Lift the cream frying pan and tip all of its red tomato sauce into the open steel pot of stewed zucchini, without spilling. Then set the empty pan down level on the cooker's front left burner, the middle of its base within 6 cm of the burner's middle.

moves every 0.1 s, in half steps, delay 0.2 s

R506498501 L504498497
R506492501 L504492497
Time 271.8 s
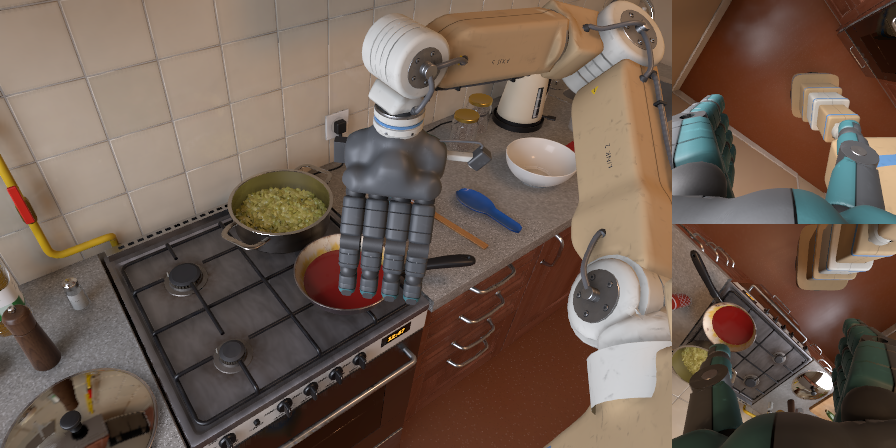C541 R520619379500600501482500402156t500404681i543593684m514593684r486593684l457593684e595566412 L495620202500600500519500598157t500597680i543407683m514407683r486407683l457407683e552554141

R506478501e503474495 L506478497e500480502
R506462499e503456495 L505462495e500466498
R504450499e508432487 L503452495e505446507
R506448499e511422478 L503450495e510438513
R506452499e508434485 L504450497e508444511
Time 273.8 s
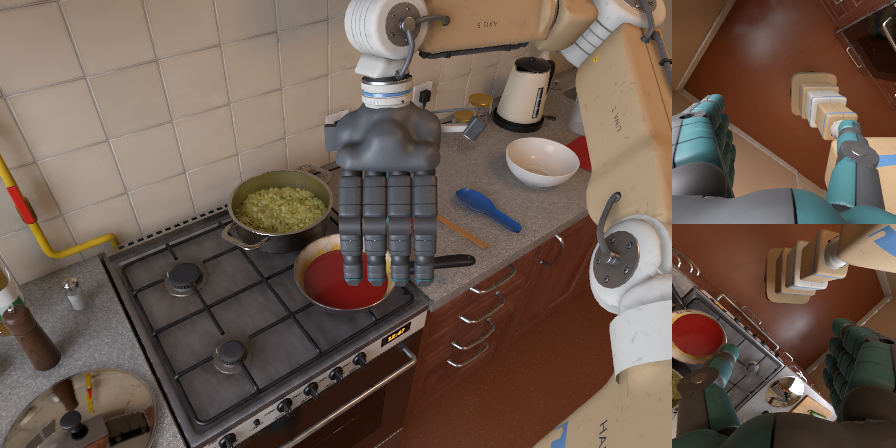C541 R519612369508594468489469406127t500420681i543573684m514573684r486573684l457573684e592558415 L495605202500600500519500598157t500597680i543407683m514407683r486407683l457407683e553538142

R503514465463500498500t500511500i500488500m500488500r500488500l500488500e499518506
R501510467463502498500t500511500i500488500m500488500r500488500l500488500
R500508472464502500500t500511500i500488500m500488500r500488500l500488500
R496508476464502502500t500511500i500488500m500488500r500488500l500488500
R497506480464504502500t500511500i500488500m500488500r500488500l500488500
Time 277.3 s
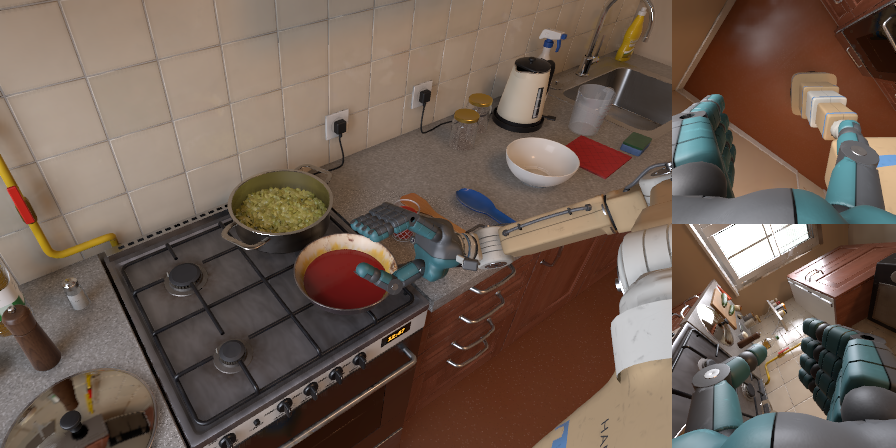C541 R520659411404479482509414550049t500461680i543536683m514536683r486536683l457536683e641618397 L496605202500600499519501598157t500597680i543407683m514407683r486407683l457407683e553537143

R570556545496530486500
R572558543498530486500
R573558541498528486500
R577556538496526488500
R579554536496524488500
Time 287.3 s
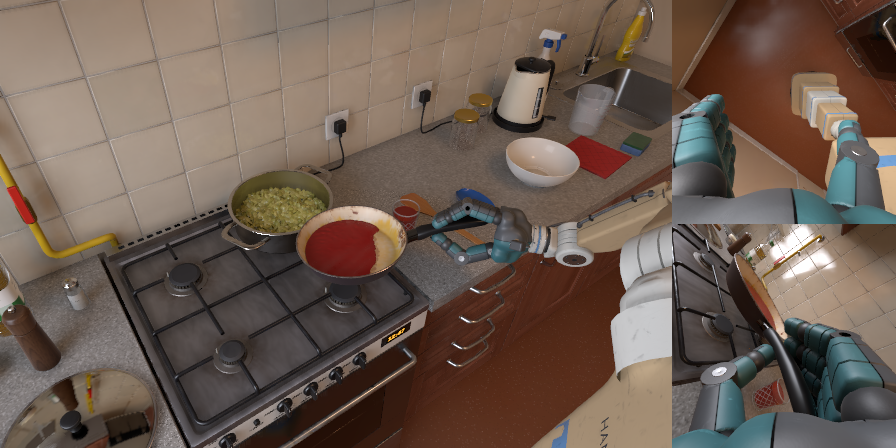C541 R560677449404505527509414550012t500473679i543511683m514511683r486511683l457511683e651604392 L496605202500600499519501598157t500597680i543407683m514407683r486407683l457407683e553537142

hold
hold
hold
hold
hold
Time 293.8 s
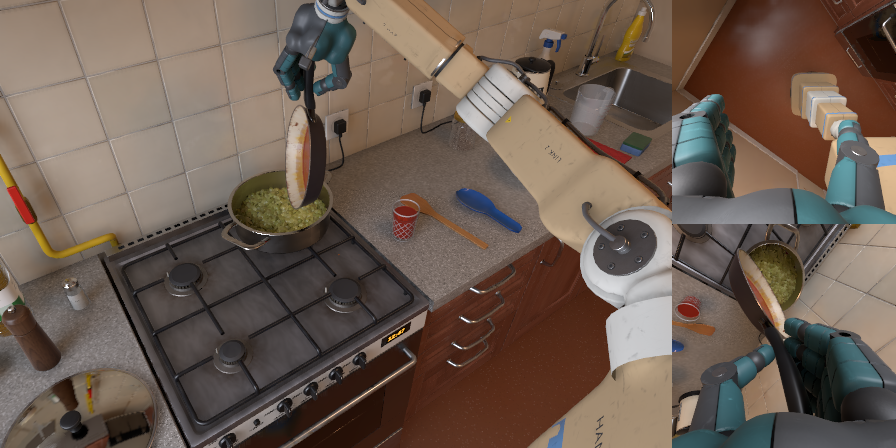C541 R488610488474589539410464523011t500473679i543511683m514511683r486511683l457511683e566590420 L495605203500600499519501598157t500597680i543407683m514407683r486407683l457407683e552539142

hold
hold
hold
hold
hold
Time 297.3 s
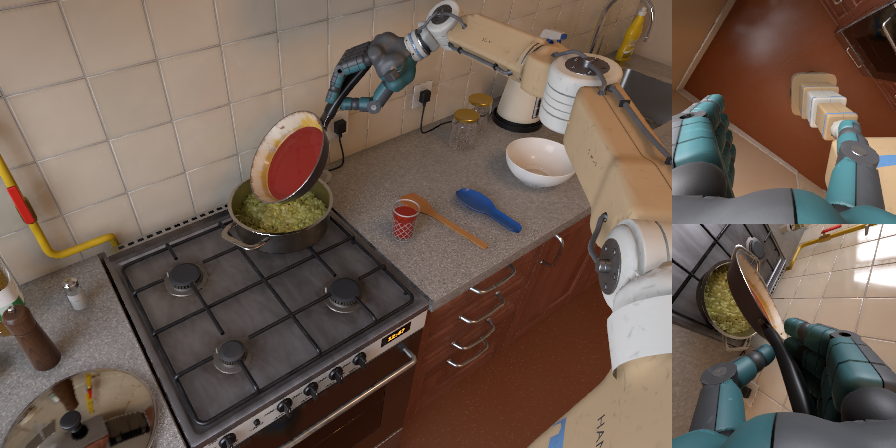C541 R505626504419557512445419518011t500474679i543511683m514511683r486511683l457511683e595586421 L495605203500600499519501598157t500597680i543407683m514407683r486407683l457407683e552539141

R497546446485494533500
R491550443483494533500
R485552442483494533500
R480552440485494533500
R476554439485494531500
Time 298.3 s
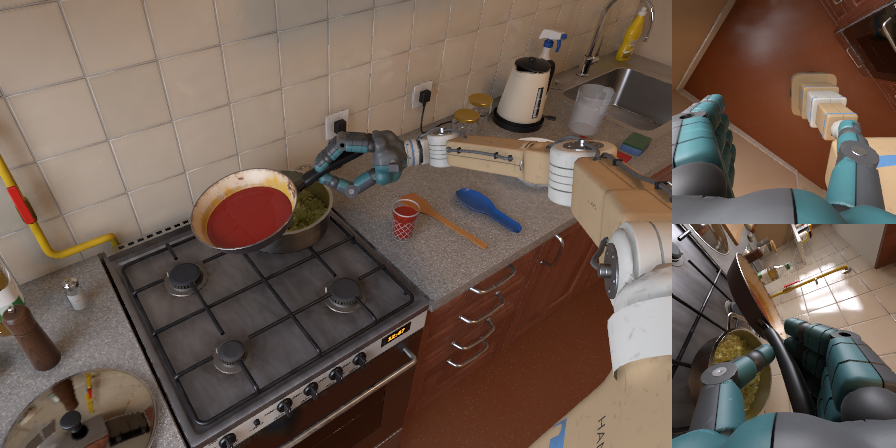C541 R495658475401513495486408537011t500474679i543511683m514511683r486511683l457511683e605618414 L495605202500600499519501598157t500597680i543407683m514407683r486407683l457407683e552539142

R504546410491510518500
R510534421494510513500
R512522437496508511500
R511516445497506509500
R510518446497508509500
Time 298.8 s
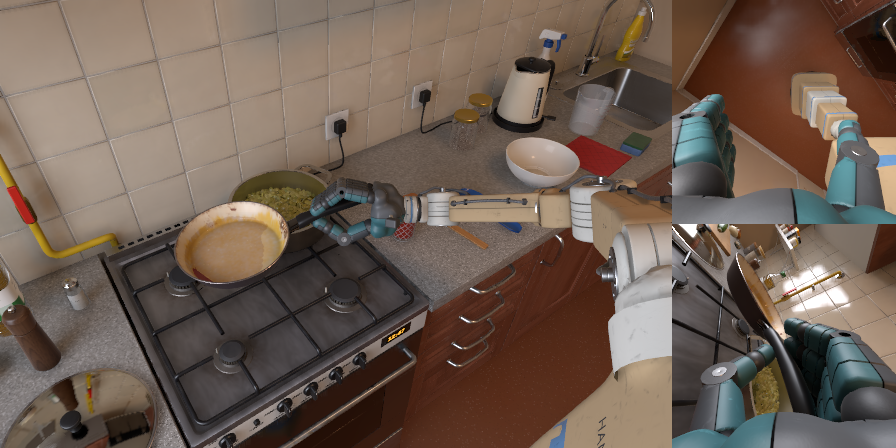C541 R494672455400502502499409542011t500474679i543511683m514511683r486511683l457511683e615631406 L495605202500600499519501598157t500597680i543407683m514407683r486407683l457407683e552538142

R509516444495508509500
R511516442496508511500
R511514442498508511500
R509514442498508511500
R509516442498508511500
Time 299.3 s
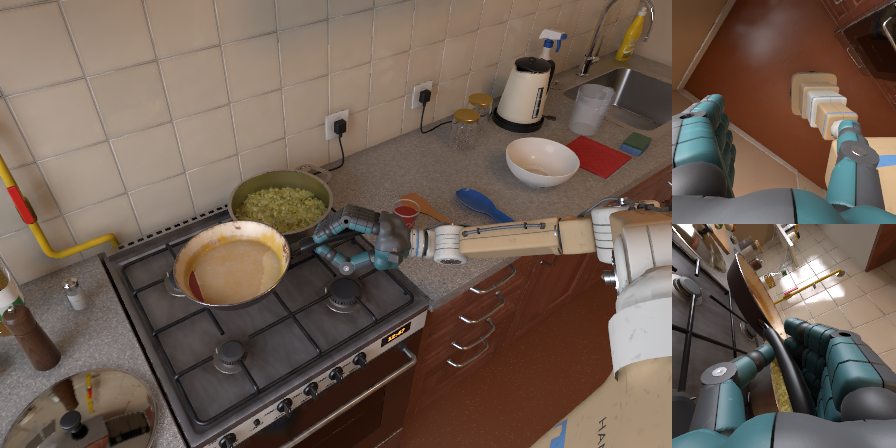C541 R497679440401500511505410543011t500474679i543511683m514511683r486511683l457511683e624636398 L495605202500600499519501598157t500597680i543407683m514407683r486407683l457407683e553538142

R509516442497508509500
R507516444497508509500
R507516444497508509500
R505514442500510510500
R505514442500510510500
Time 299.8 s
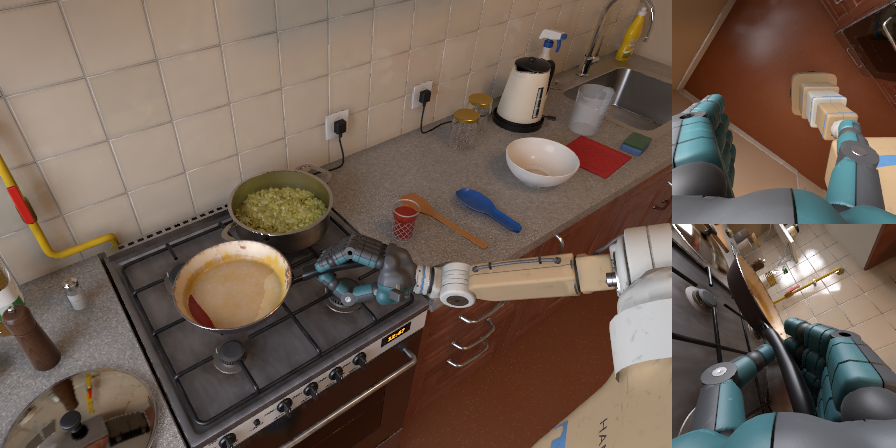C541 R499686426402498520510410543011t500474679i543511683m514511683r486511683l457511683e630645386 L496605202500600499519501598157t500597680i543407683m514407683r486407683l457407683e553537142

R505516442499508508500
R507518442497508509500
R506520436497510509500
R503520431500512510500
R501516441500510510500
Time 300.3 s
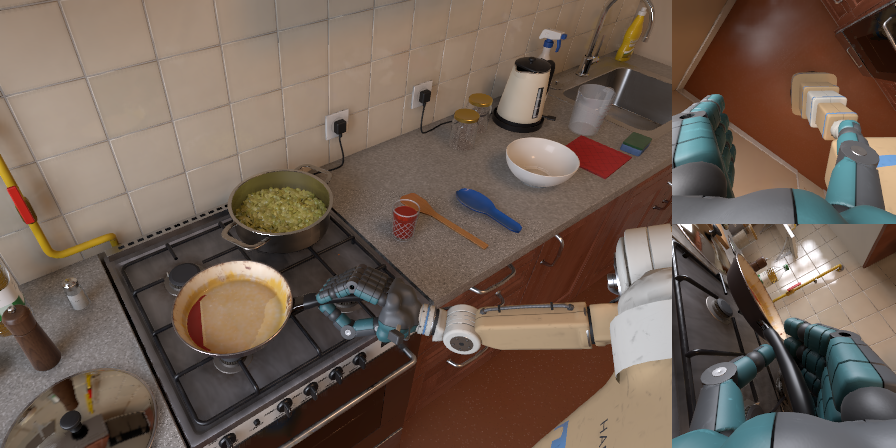C541 R500694410405497530516411542011t500474679i543511683m514511683r486511683l457511683e633656368 L496605202500600499519501598157t500597680i543407683m514407683r486407683l457407683e553537143

R501510457499506508500
R501500480
hold
hold
R502494502500498510500
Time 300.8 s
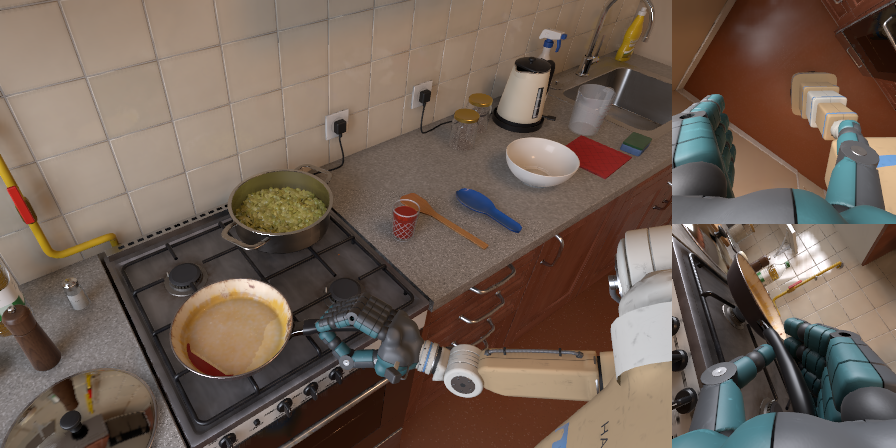C541 R500698398407496536520411541011t500474679i543511683m514511683r486511683l457511683e632664350 L495605201500600500519500598157t500597680i543407683m514407683r486407683l457407683e553537143

hold
R500492500502500510500
hold
hold
R502494502499502508500
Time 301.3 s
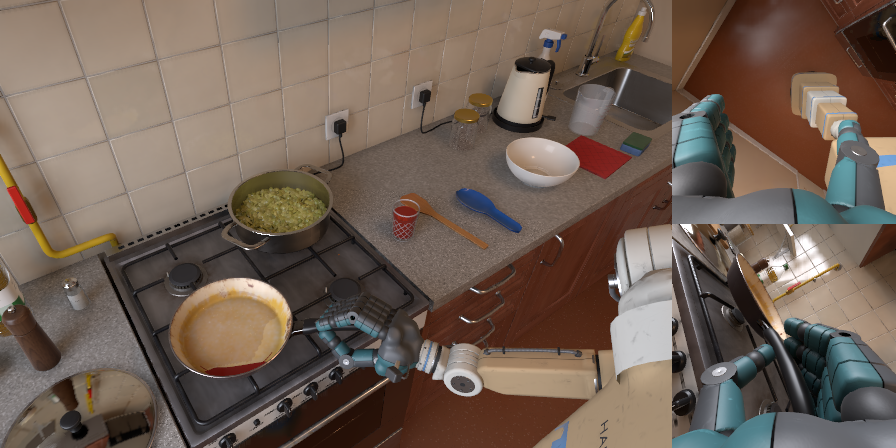C541 R500698399407494535521411541011t500474679i543511683m514511683r486511683l457511683e632664350 L495605202500600500519500598157t500597680i543407683m514407683r486407683l457407683e553537143

hold
R502496500
R502500500
R502504500499500506500
R500504500499500504500
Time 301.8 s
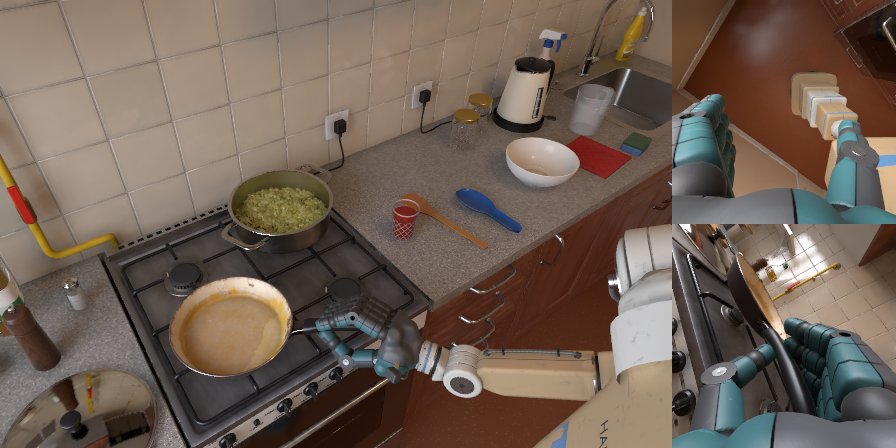C541 R500699399407494536522411541011t500474679i543511683m514511683r486511683l457511683e631664350 L495605202500600500519500598157t500597680i543407683m514407683r486407683l457407683e553537143

R500502500
R502504500501500504500
R502504500
R502504500
R502504500
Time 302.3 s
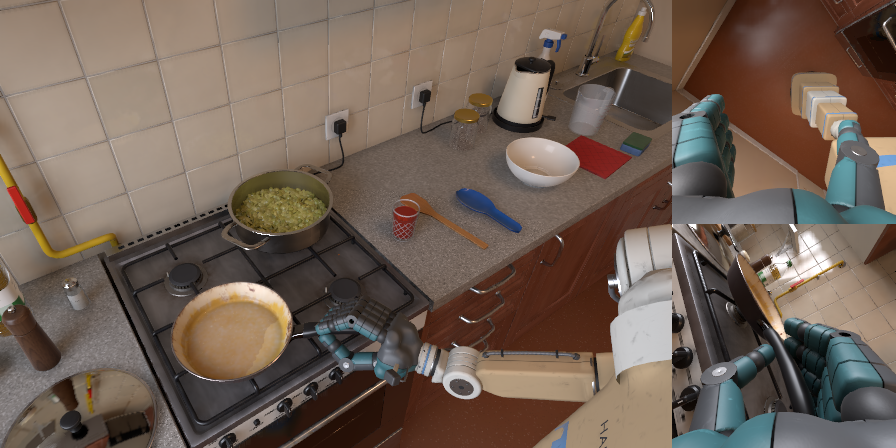C541 R500702399407497536519411542011t500474679i543511683m514511683r486511683l457511683e631665349 L495605202500600500519500598157t500597680i543407683m514407683r486407683l457407683e553537143

R502506500499500506500
R502504500
R500504500
R502504502
R502504502
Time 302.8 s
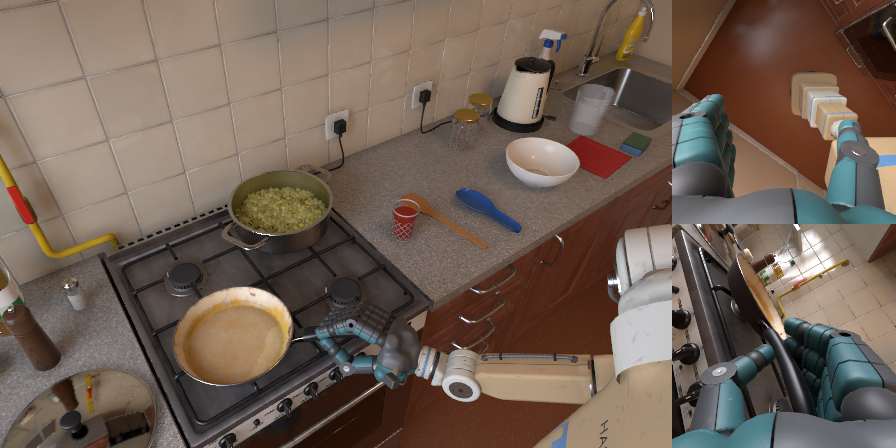C541 R500705399407497536519411542011t500474679i543511683m514511683r486511683l457511683e630665349 L495605202500600500519500598157t500597680i543407683m514407683r486407683l457407683e553537143

R502504500
R500506500
R500508500
R502492500
hold
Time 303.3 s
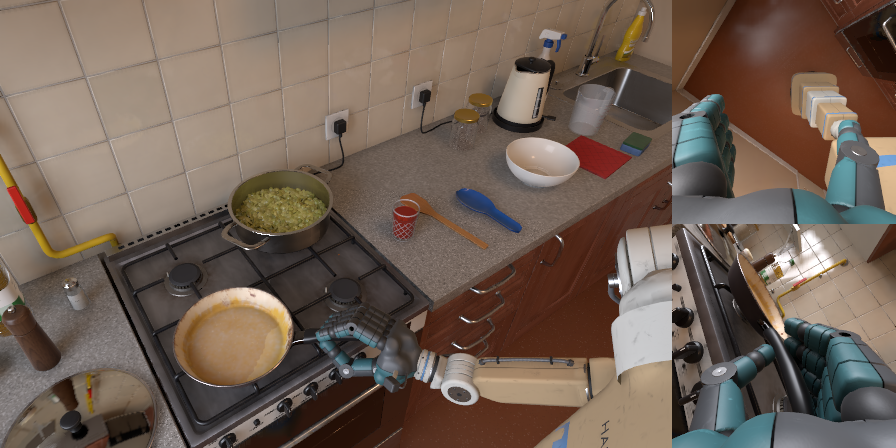C541 R500707399407495536520411542011t500474679i543511683m514511683r486511683l457511683e628666349 L496605202500600500519500598157t500597680i543407683m514407683r486407683l457407683e553537143

R502492502
hold
hold
hold
R502496502500500498500t500513496i500494498m500494498r500495498l500494498
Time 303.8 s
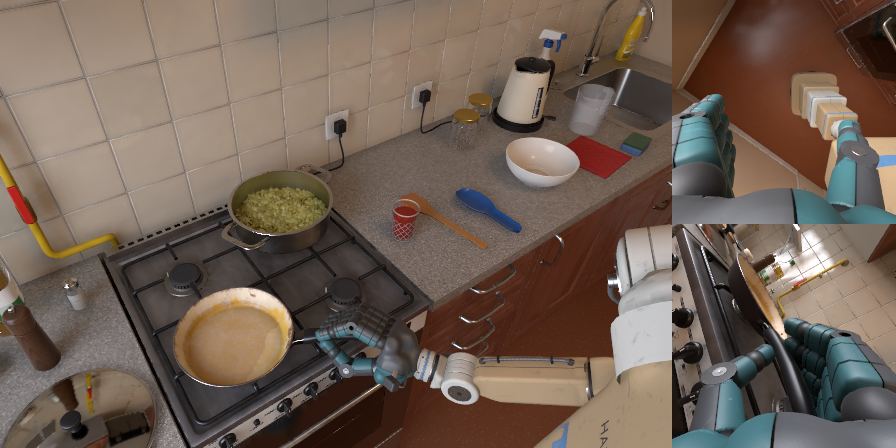C541 R500706399407496536520411542011t500474679i543511683m514511683r486511683l457511683e628666349 L495605202500600500519500598157t500597680i543407683m514407683r486407683l457407683e553537143

Rt500500501i500501500m500501500r500501500l500501500
Rt500499500
R502500500t500498500i500501500m500501500r500501500l500501500
Rt500498499i500501499m500502499r500501499l500501499
Rt500498499i500502499m500502499r500502499l500502499
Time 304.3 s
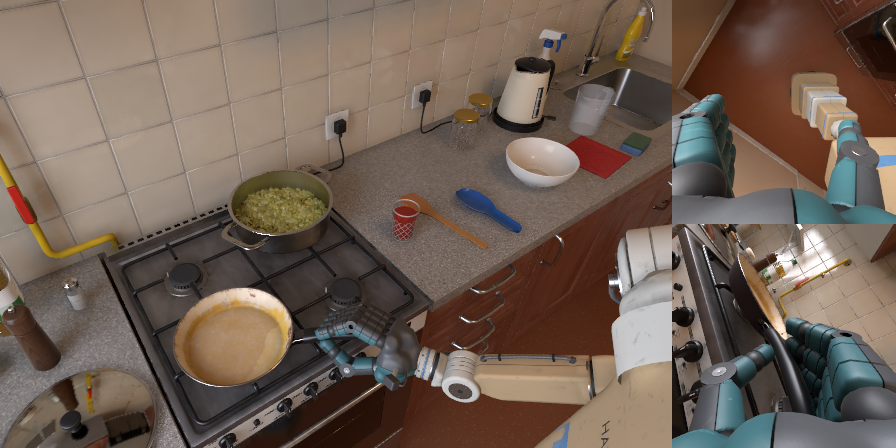C541 R500706399407498536518411542015t500472679i543513684m514513684r486513684l457513684e629666349 L496605201500600500519500598157t500597680i543407683m514407683r486407683l457407683e553537143

Rt500490501i500513500m500514500r500514500l500513500
Rt500481501i500517500m500517499r500517499l500517500
Ri500518500m500521500r500527499l500518500
Rt500490501i500513500m500514500r500522499l500513500
Rt500498500m500507500r500510500
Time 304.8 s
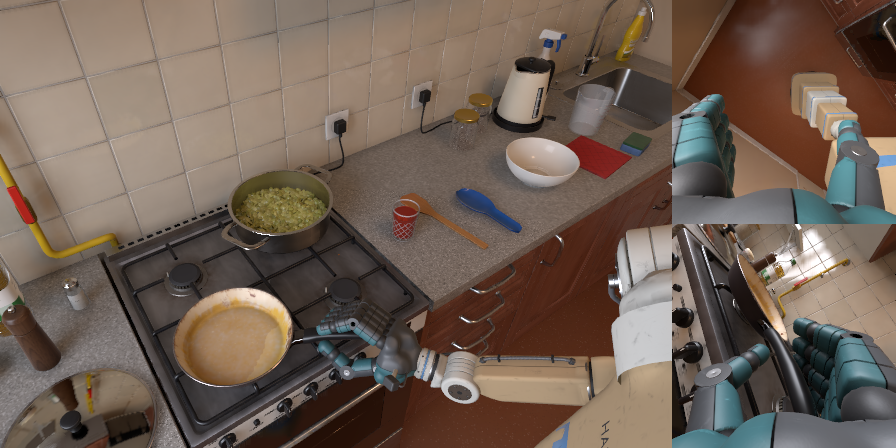C541 R500706399407497536519411542039t500462680i543526683m514526683r486526683l457526683e629666349 L496605201500600500519500598157t500597680i543407683m514407683r486407683l457407683e553537143

Rt500502500r500503500
Rt500504500r500500501
Rt500505500
hold
hold
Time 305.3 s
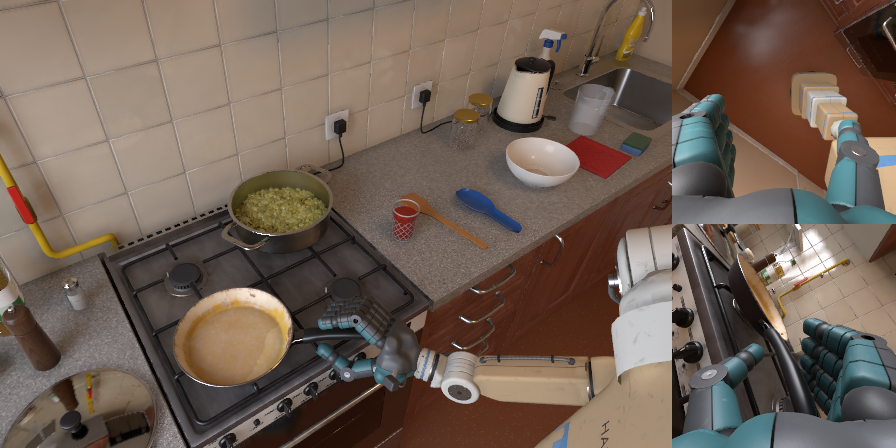C541 R500706399407497536519411542054t500457680i543537683m514537683r486537683l457537683e628666349 L496605201500600500519500598157t500597680i543407683m514407683r486407683l457407683e553537143

hold
hold
hold
hold
hold
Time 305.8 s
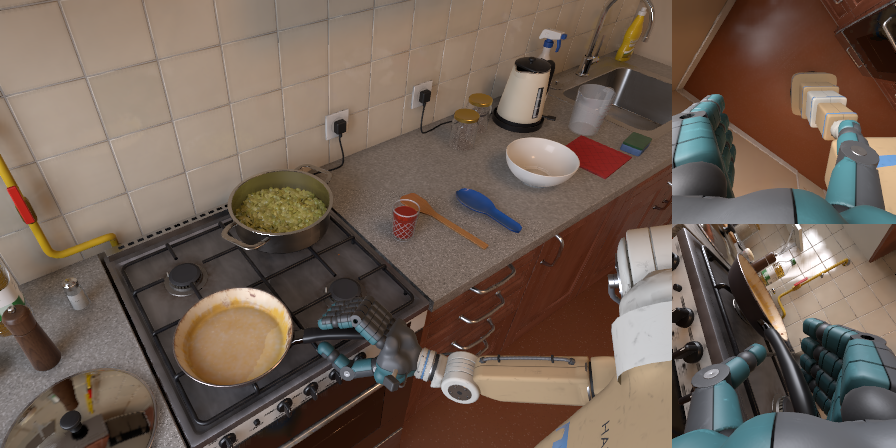C541 R500706399407497536519411542051t500460680i543536683m514536683r486536683l457536683e628666349 L496605201500600500519500598157t500597680i543407683m514407683r486407683l457407683e553537143

hold
R506498501
R514496500
R522494500
R528492498
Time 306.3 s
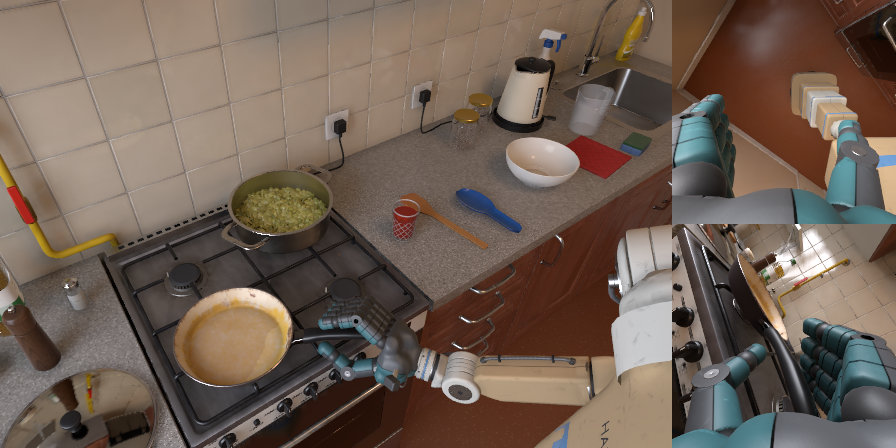C541 R501706399407497536519411542050t500460680i543536683m514536683r486536683l457536683e629666349 L495605201500600500519500598157t500597680i543407683m514407683r486407683l457407683e553537143

R527486492
R519476483
R509464470
R500450460500500502500
R497434458501498504500
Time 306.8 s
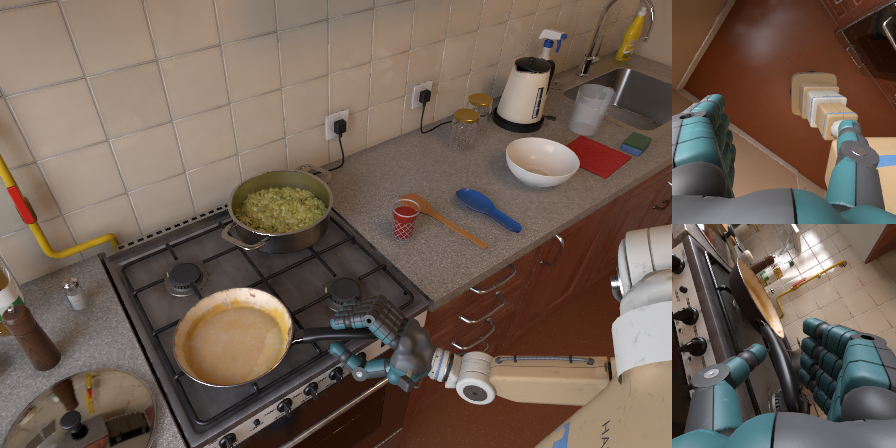C541 R506703396407497536519411542050t500460680i543536683m514536683r486536683l457536683e634663347 L496605202500600500519500598157t500597680i543407683m514407683r486407683l457407683e553537143

R500418464499494506500
R506410475500490510500
R516410485500488512500
R519422493500488512500
R515436495500490510500
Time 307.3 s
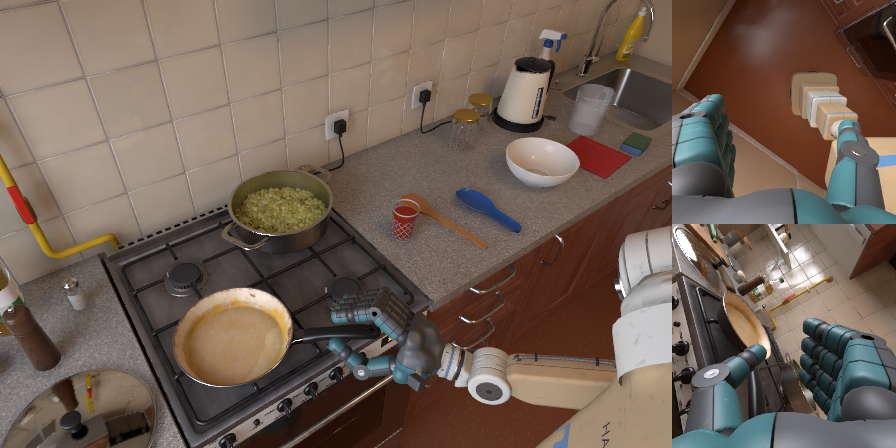C541 R507683386406493532521412543050t500460680i543536683m514536683r486536683l457536683e642659340 L496605201500600500519500598157t500597680i543407683m514407683r486407683l457407683e553537143

R510456498501494508500
R504478499501498504500
hold
hold
hold
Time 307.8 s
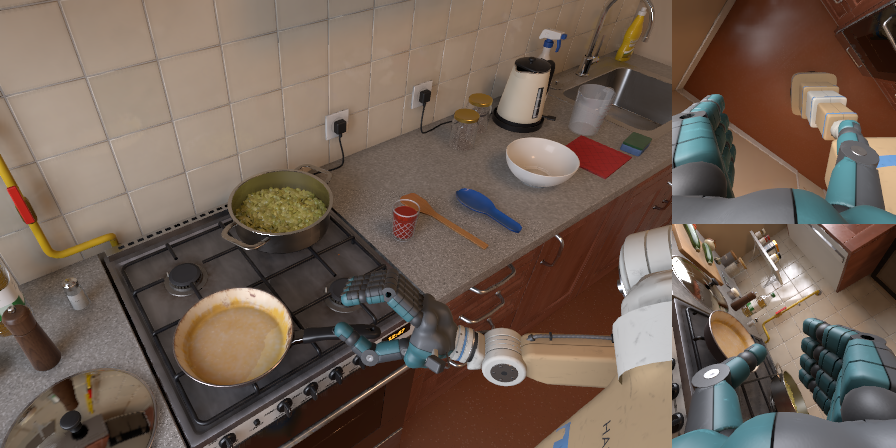C541 R509671384404488526523414545050t500460680i543536683m514536683r486536683l457536683e648653347 L496605201500600500519500598157t500597680i543407683m514407683r486407683l457407683e553537143

hold
hold
R503500506
R503500508
hold
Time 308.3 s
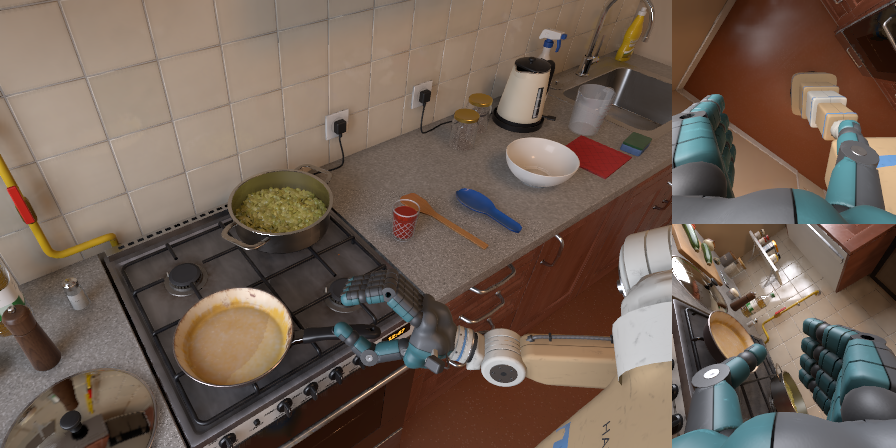C541 R509671385404488526524414545050t500460680i543536683m514536683r486536683l457536683e648653347 L496605201500600500519500598157t500597680i543407683m514407683r486407683l457407683e553537143

hold
R502498502
hold
hold
hold
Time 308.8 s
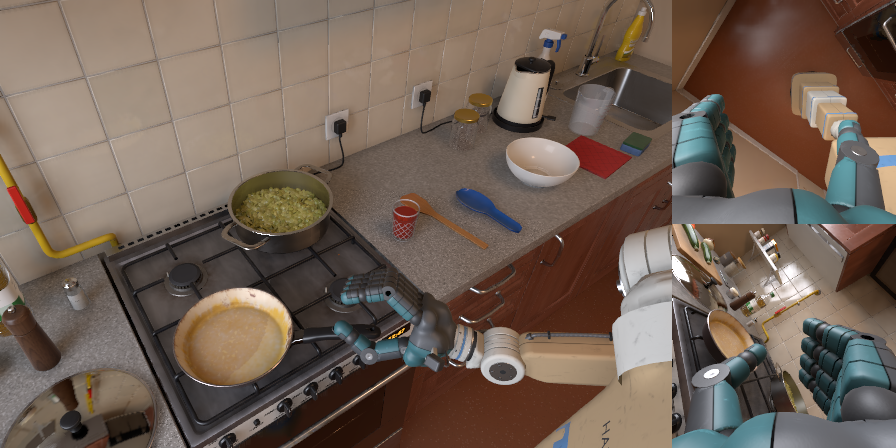C541 R509671385404487526524414545050t500460680i543536683m514536683r486536683l457536683e648652348 L496605201500600500519500598157t500597680i543407683m514407683r486407683l457407683e553537143

hold
hold
hold
hold
hold
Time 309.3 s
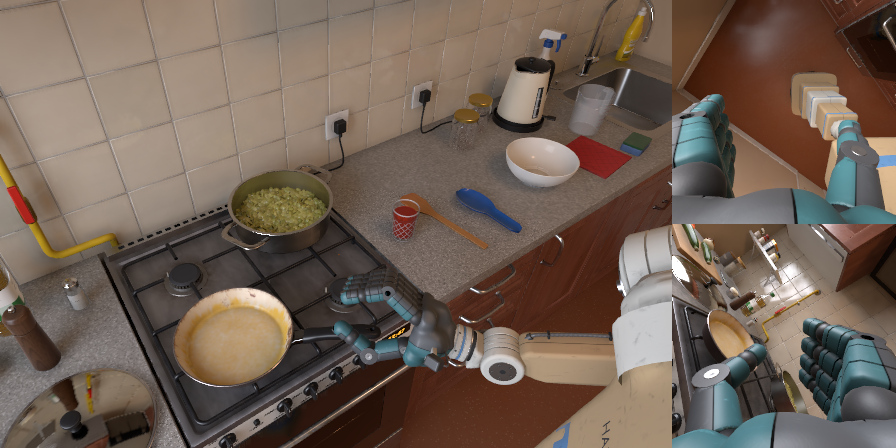C541 R509671386404488526524414545050t500460680i543536683m514536683r486536683l457536683e648652348 L496605201500600500519500598157t500597680i543407683m514407683r486407683l457407683e553537143

hold
hold
hold
hold
hold
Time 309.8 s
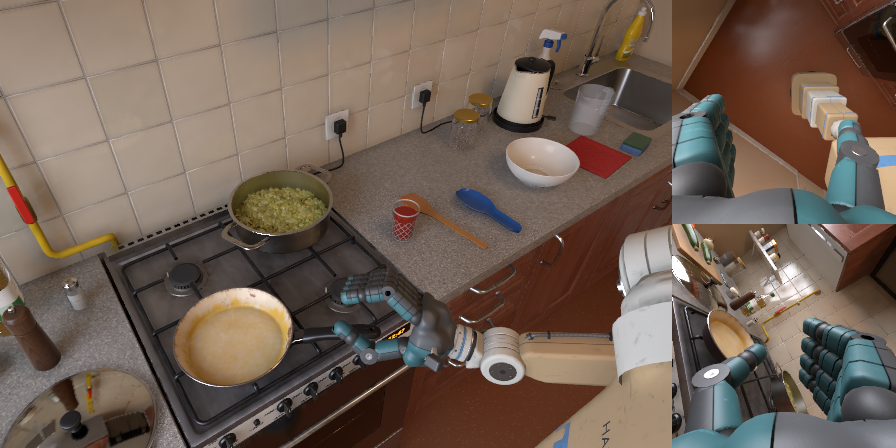C541 R509671386404488526524414545050t500460680i543536683m514536683r486536683l457536683e648652348 L496605201500600500519500598157t500597680i543407683m514407683r486407683l457407683e553537143

hold
hold
hold
hold
hold
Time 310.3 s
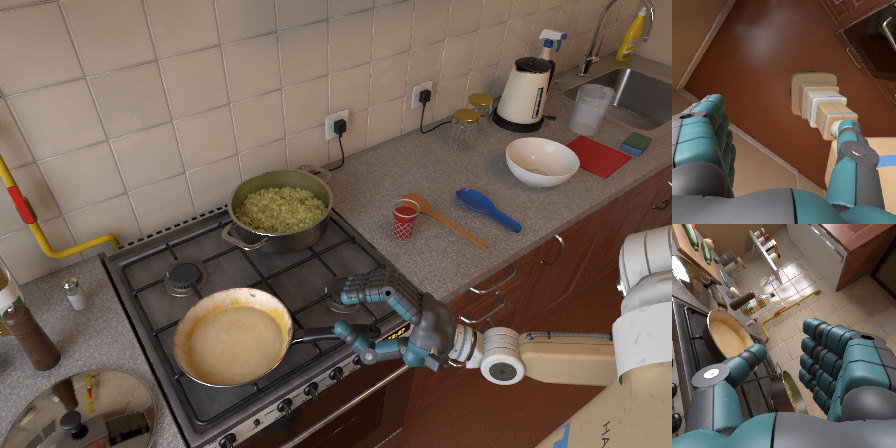C541 R509671385404488526524414545050t500460680i543536683m514536683r486536683l457536683e648652348 L496605201500600500519500598157t500597680i543407683m514407683r486407683l457407683e553537143

hold
hold
hold
R492520501497508492500
R480544503493516483500
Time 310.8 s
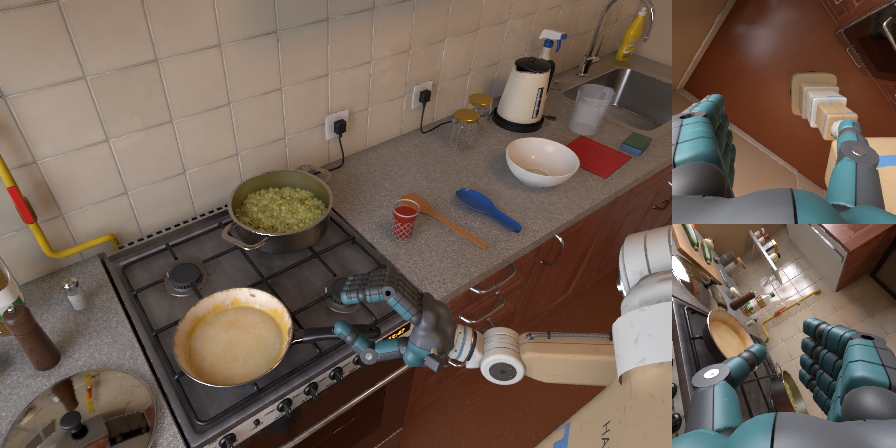C541 R509671386404487526524414545050t500460680i543536683m514536683r486536683l457536683e648652348 L496605201500600500519500598157t500597680i543407683m514407683r486407683l457407683e553537143

R478548502491518483500
R482540499492516485500
R488540502494512487500
R500542510
R511546518499500496500
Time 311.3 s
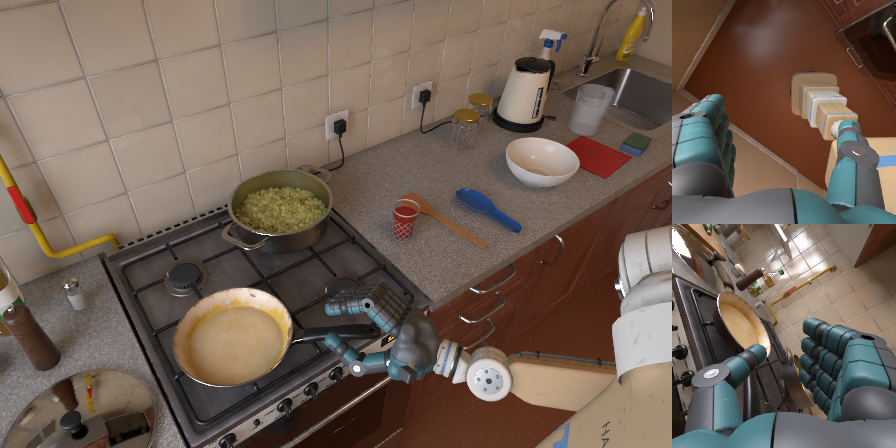C541 R504682386408501540519414547050t500460680i543536683m514536683r486536683l457536683e642660337 L495605201500600500519500598157t500597680i543407683m514407683r486407683l457407683e553537143

R516546522
R513538518
R508520509
hold
hold
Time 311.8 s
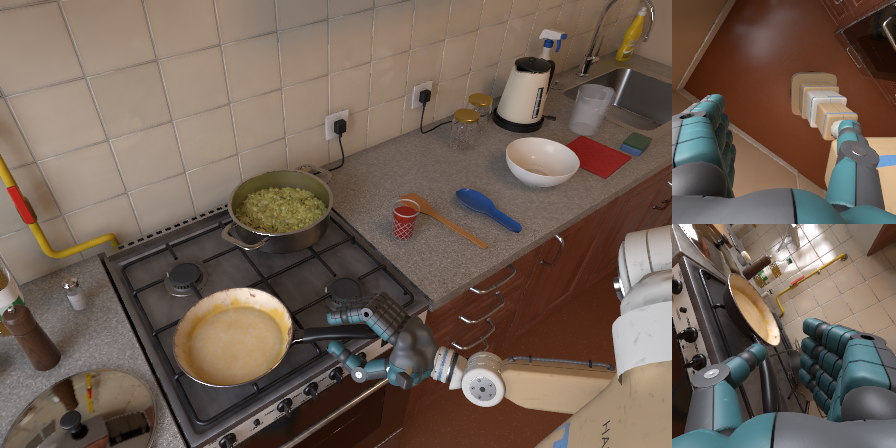C541 R506694391408504540517414547050t500460680i543536683m514536683r486536683l457536683e639661339 L496605202500600500519500598157t500597680i543407683m514407683r486407683l457407683e553537143

hold
R503516508498502500500
R505534515
R505540521500502500500
R506538523
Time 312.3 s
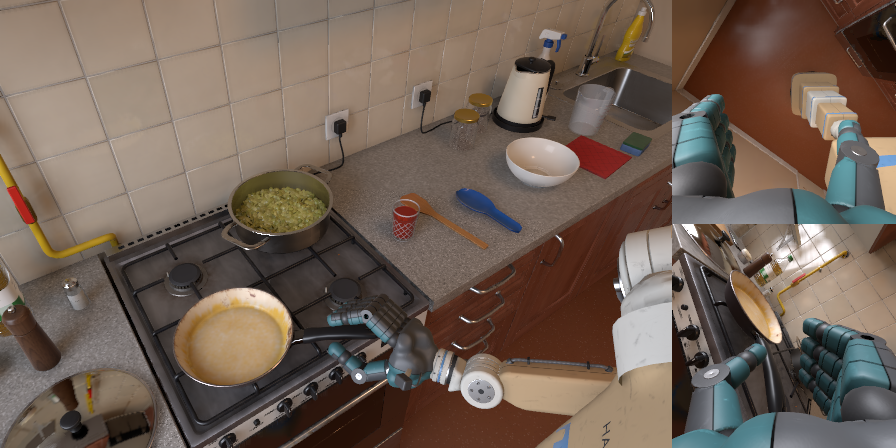C541 R506696391409504541518414548050t500460680i543536683m514536683r486536683l457536683e639661339 L496605201500600500519500598157t500597680i543407683m514407683r486407683l457407683e553537143

R502530522498502500500
R495524519
R486516512
R481508507
R480504503
